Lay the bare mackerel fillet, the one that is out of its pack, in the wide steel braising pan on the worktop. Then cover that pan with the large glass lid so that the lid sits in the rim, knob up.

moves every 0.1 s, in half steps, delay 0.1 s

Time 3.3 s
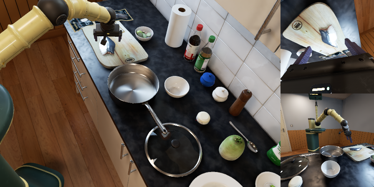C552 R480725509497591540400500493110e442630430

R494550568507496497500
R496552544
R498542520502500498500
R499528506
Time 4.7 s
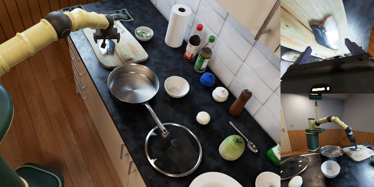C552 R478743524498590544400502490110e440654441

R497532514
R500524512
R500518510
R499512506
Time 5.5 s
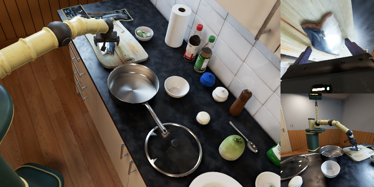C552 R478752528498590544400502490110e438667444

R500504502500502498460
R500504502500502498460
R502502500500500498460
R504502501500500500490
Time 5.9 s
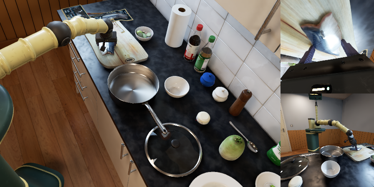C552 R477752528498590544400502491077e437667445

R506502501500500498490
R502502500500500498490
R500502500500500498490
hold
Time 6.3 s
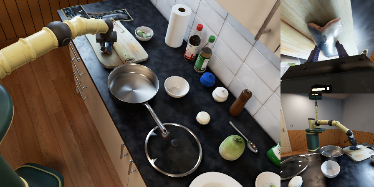C552 R478752528498590544400502491052e437667445

hold
hold
hold
R502482500
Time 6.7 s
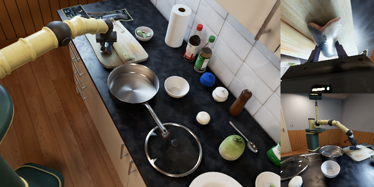C552 R478752528498590544400502491048e437666445

R502458498
R505428495
R507410485
R514408470
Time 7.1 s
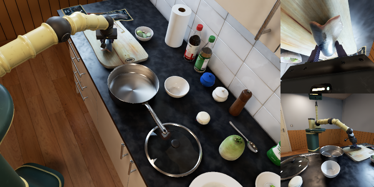C552 R478744528498590544400503491048e438659444

R520418457498498502500
R520440457
R517460464
R507482483
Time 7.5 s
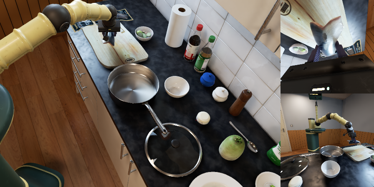C552 R482727520498590543401502490048e441642437

R500494498
hold
hold
hold
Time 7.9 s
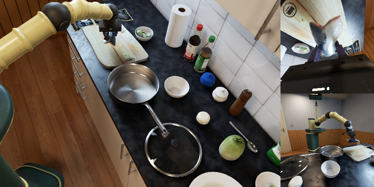C552 R483725518497590543401502490048e441640436

hold
hold
R503498496
hold
hold
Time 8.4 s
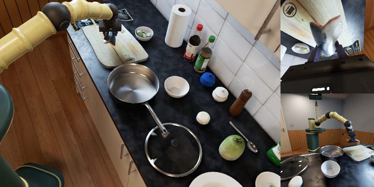C552 R483725518497590543401502490048e441640436

hold
hold
hold
hold
hold
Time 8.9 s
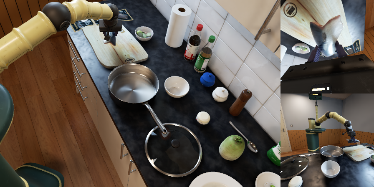C552 R483725518497590543401502490048e441640436

R499496496
hold
R504500501
hold
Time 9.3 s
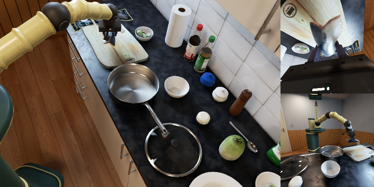C552 R483725518497590543401502490048e441640435

hold
hold
hold
hold
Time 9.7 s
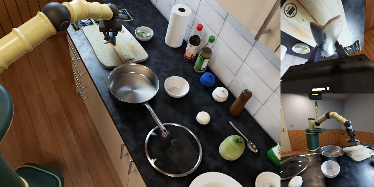C552 R483725518497590543401502490048e441640435

R508496477498498500500
R523494451
R538490428498496500500
R545488411496496501497
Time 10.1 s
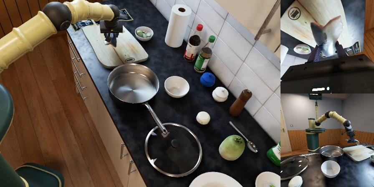C552 R486724514497591542401502489048e443638433

R548488405496496501509
R547492409496496501500
R547492409496496501500
R548490407496494499500
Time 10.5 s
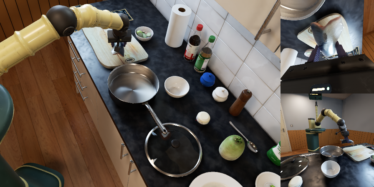C552 R496722494496592540401501486048e450633420

R550490405496494499500e521488451
R550490404496496501500
R550490405496496501500
R550492405496496499500
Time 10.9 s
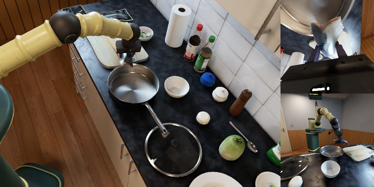C552 R507721474494593537402501482048e455630409

R547508409496496499500
R541530418496496501500
R528564448
R512590480
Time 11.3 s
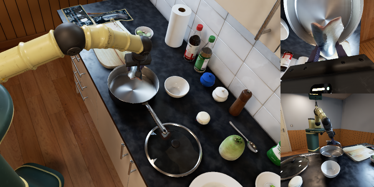C552 R517723454493594534402500479048e460634399

R503598494
R501588496
R502572490
R503558486
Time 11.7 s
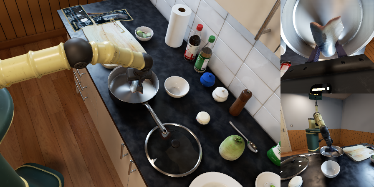C552 R519743451492594534402500479048e465647398

R501542484
R502532488
R503524492
R503514492
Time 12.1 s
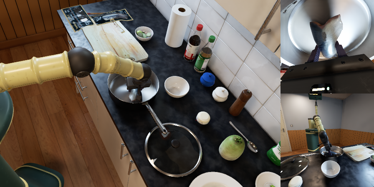C552 R519753448493594534402500479048e466655397

hold
R500500498
hold
hold
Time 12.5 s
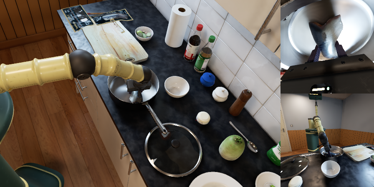C552 R520755448493594534402500479048e466657397

hold
hold
R498498500
R496498499
hold
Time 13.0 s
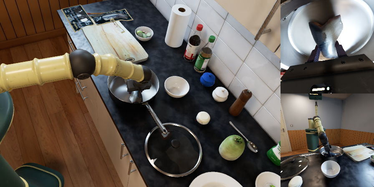C552 R520755448493594534402500479048e466657397

hold
hold
R500500500500500500540
R500500500500500500540
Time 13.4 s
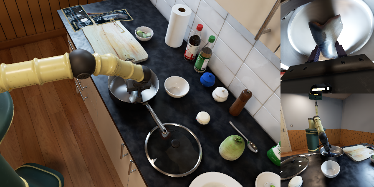C552 R520755448493594534402500479048e466656397

R498500500500500500540
R498500500500500500536
hold
hold
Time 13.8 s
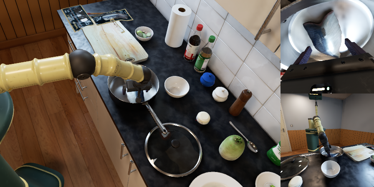C552 R520756447493594534402500479110e466657397

R500484502
R500460502
R500434500
R501412496
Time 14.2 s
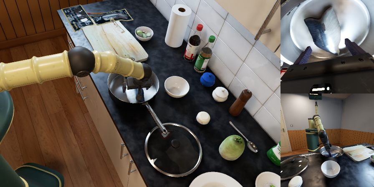C552 R520750448493594534402500479110e466653397

R505404485496496497500
R514406468493490493500
R528426446490484486500
R541456422485476481500
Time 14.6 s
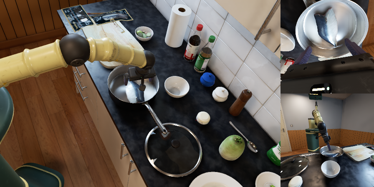C552 R522730443495595530403504474110e463639394

R548482405480472478500
R551496402478470476500
R551498402478470476500
R549498399478470478500
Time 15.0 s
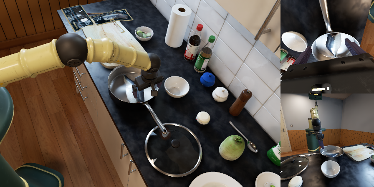C552 R532727423507598517413514453110e463633389

R551498400475468479500
R549500399473468481500
R549498397473470483500
R551496402473470483500
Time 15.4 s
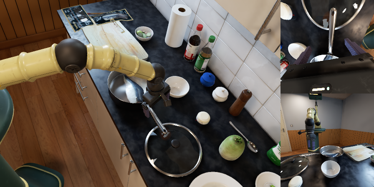C552 R543726401520598502429515431110e464633383

R553498402470470484500
R551502402470472486500
R543510412474476487500
R533522433479480490500
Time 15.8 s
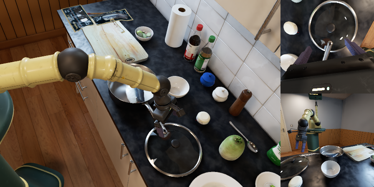C552 R554727380531594487448506415110e465637378

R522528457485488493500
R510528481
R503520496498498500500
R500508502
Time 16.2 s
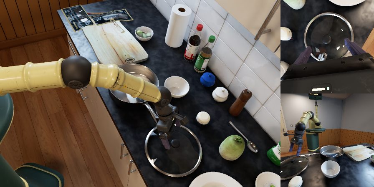C552 R558733372536591482455500411110e467643375

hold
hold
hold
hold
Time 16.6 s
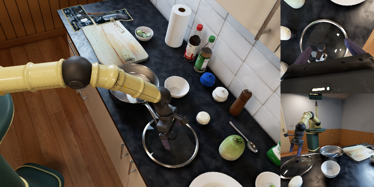C552 R558733372536591482455500411110e467644376

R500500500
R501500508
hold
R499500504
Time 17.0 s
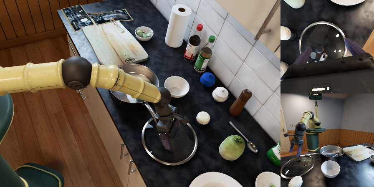C552 R558733373536591482455500411110e467644376

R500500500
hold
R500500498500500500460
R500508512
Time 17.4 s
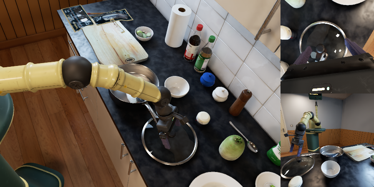C552 R558733373536591482455500411110e468644376

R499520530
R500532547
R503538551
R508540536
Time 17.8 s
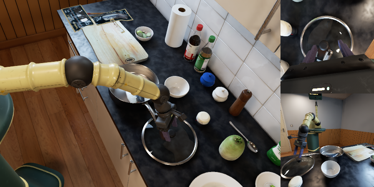C552 R558738381536592482455500411070e468647380

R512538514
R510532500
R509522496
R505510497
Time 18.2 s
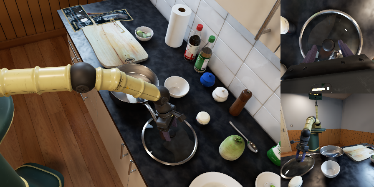C552 R561746384536592482455500411070e469658383

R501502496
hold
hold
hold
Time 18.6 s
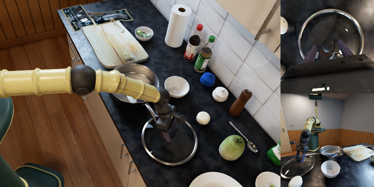C552 R561747383536591482455500411070e469660383

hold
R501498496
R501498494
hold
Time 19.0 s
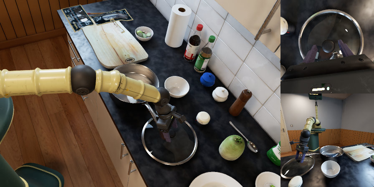C552 R561747383536591482455500411070e469660383

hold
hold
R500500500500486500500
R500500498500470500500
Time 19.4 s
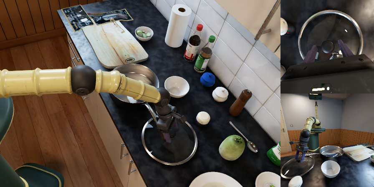C552 R561747383536591482456500410070e469660382

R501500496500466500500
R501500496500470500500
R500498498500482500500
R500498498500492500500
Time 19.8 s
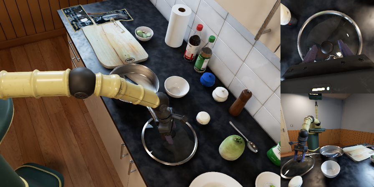C552 R561747382539591491478500403070e470657377

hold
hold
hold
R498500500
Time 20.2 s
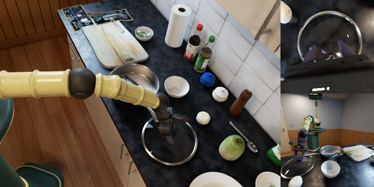C552 R561747382540591491479500402070e470656376

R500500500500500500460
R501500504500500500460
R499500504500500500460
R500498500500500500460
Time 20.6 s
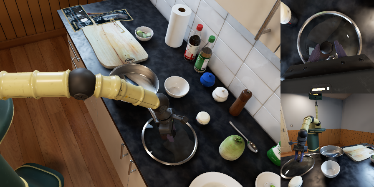C552 R561747382539591491479500402041e470656376

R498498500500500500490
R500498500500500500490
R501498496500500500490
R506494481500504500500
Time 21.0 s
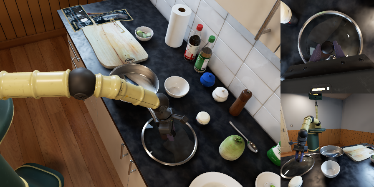C552 R561747382539591491479500402040e470656376

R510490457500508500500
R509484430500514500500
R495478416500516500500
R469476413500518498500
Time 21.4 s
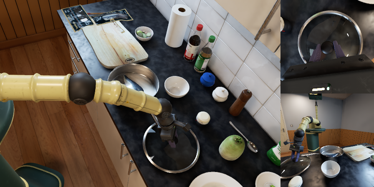C552 R563746371538592489472500404040e470658372

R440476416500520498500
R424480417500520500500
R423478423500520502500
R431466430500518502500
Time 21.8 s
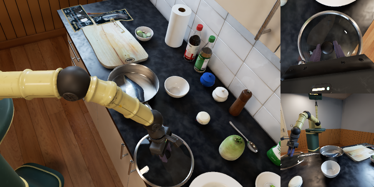C552 R550742353537591483458500409040e467642364

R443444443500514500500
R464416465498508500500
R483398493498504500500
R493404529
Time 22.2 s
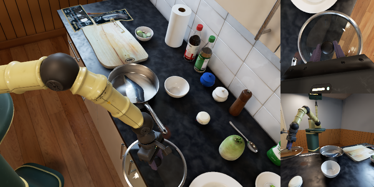C552 R540729343535591480450500413040e461626360

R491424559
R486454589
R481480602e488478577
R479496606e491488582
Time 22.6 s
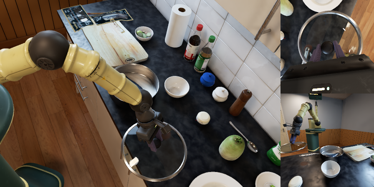C552 R537716357535591480450500413040e455614367

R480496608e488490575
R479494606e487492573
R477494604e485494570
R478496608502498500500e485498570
